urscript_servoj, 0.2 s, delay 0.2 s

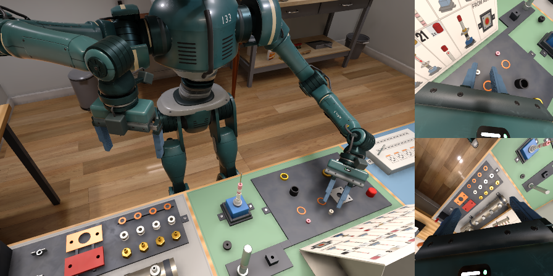R joints 130 59 -119 114 -70 89 -100, 399 -273 1142, 0 -1 -100, 50 86 -1, 110. L joints 22 40 -24 79 -101 58 -55, 543 262 859, 42 -57 -71, -81 -59 -1, 30. Torso joints 472. Base. Camera 829 -256 1539, -69 25 -68, 34 94 0
servoj([2.2671, 1.0351, -2.0707, 1.9917, -1.2285, 1.5508, -1.7493]) # right
rq_move(0) # right
servoj([0.3879, 0.6960, -0.4145, 1.3803, -1.7590, 1.0054, -0.9570]) # left
rq_move(186) # left
set_torso([0.472])
set_base([0.000, 0.000, 0.0000])

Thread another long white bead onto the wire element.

servoj([0.3888, 0.6961, -0.4051, 1.3384, -1.7588, 0.9786, -0.9718]) # left
